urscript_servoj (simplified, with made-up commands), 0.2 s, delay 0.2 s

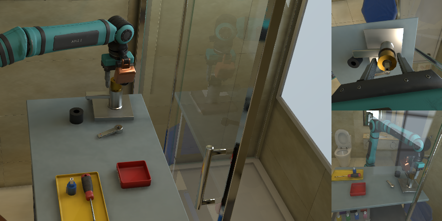R joints -38 8 88 0 83 107, 603 420 975, 0 0 -100, 93 36 0, 56. Base. Camera 644 -1308 2104, 7 81 -58, 99 -2 11
servoj([-0.6593, 0.1478, 1.5403, -0.0004, 1.4465, 1.8622])
rq_move(125)
set_base([0.000, 0.000, 0.0000])

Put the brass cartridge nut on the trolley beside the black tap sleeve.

servoj([-0.6597, 0.1490, 1.5392, -0.0028, 1.4483, 2.4126])
rq_move(218)
